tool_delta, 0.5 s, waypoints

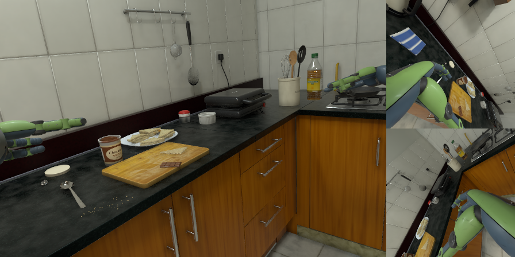R 381 137 810, -92 25 30, 36 24 90, 85, tips 15 -28 141, 15 110 144, 6 34 82. L -270 120 506, 46 19 87, 86 -35 -38, 118, tips 15 27 141, 23 -110 144, 6 -110 144. Camera 354, -3 26 97, 99 10 0

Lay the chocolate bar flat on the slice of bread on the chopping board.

R504483559503493494473t500519503i500479500m500500499 L500500500500500500500
